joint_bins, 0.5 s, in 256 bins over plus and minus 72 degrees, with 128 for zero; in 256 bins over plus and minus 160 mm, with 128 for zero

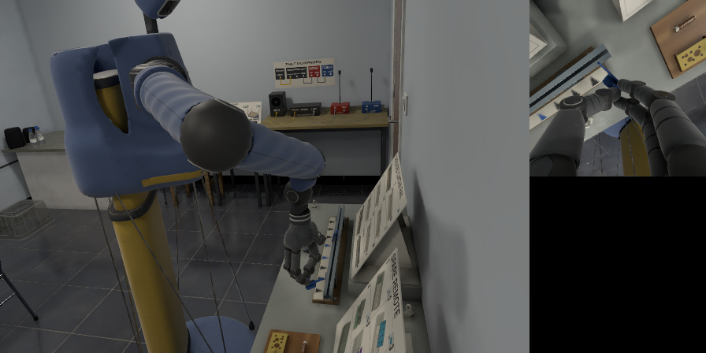R joints 90 75 -123 131 -68 -24 -70, 429 -458 97, -1 -8 -100, -84 -54 5, 0, tips 0 -6 174, 15 8 178, -15 2 175. Torso joints 834. Base. Camera 287 -1400 798, 6 93 -37, 99 -10 -10

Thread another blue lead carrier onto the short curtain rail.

130 120 122 130 111 107 73 0 128 128 128 128 128 128 128 128 128 128 128 128 128
